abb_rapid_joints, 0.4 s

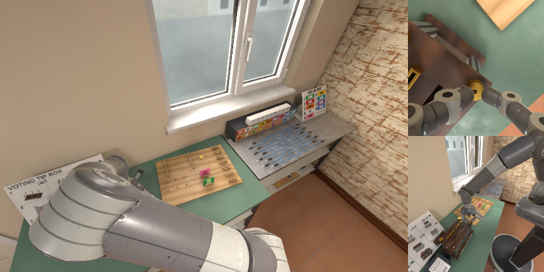R joints -80 46 -38 103 22 55 134, 397 409 187, -3 -4 -100, -57 -82 5, 8, tips 0 -15 172, 30 112 167, 0 17 176, -30 115 165. Torso joints 870. Base. Camera 20 143 963, 71 -11 -70, -15 -99 0
MoveAbsJ [-79.7,45.9,-37.7,103.5,22.0,54.6,133.6], vmax, fine, tool0;
g_MoveTo 8.2;
Set_thumb [0.0,-14.7,171.7];
Set_index [30.3,112.0,166.8];
Set_middle [0.0,16.8,176.3];
Set_ring [-30.3,115.3,164.9];
Set_torso [870.4];
Set_base [0.0,0.0,0.0];

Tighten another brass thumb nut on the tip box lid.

MoveAbsJ [-79.6,46.3,-37.5,103.4,22.6,54.1,133.8], vmax, fine, tool0;
g_MoveTo 42.5;
Set_thumb [0.0,-34.8,175.8];
Set_index [30.3,123.7,157.5];
Set_middle [0.0,30.3,177.9];
Set_ring [-30.3,124.6,156.7];
